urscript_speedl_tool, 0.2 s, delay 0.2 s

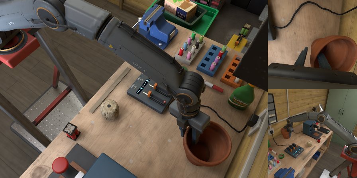R 194 810 295, 17 97 -17, 69 -24 -68, 40. Camera 877, -1 85 53, 100 2 0

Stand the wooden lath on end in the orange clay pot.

speedl(in_tool([-0.002, -0.004, -0.216, 0.00, 0.00, 0.00]), a=5)
rq_move(175)
